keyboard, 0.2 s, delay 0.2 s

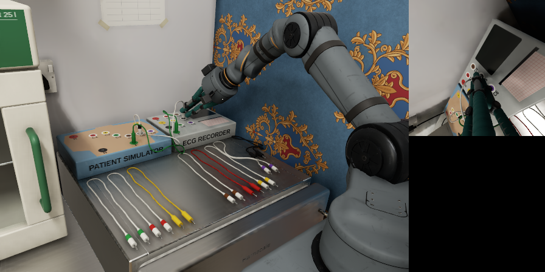R -41 364 1010, -61 67 43, 78 40 49, 13. Camera 451, 2 41 91, 100 -5 0

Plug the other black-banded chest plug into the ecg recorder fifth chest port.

> a2 f1 w1 x12
